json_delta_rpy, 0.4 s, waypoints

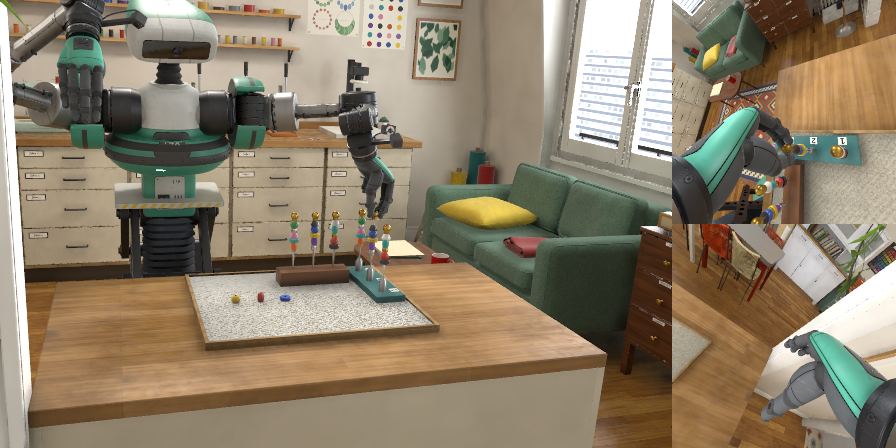R 575 -176 424, 0 0 -100, 100 0 0, 96, tips 15 -12 123, 21 106 124, 4 106 125, -13 107 122, -28 104 102. L 467 430 195, 9 -14 -99, 52 -84 17, 10, tips 15 -33 125, 24 -58 125, 7 -58 125, -10 -43 56, -22 -41 51. Base. Camera 1923 -144 563, -92 30 -25, 30 95 5

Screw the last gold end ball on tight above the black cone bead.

{"right": {"position": {"x": -0.1, "y": -0.1, "z": 0.0}, "rotation": {"roll": 0.0, "pitch": 0.1, "yaw": 0.0}}, "left": {"position": {"x": -1.5, "y": -0.4, "z": -9.2}, "rotation": {"roll": -0.3, "pitch": -0.4, "yaw": 0.0}, "grip": 0.00, "thumb": {"thumb_x": 0.6, "thumb_y": -8.3, "thumb_z": -2.1}, "index": {"index_x": -0.8, "index_y": 3.1, "index_z": -1.0}, "middle": {"middle_x": -0.3, "middle_y": 5.1, "middle_z": -2.1}, "ring": {"ring_x": -0.1, "ring_y": -0.2, "ring_z": -0.2}, "little": {"little_x": 0.4, "little_y": 0.0, "little_z": 0.0}}}
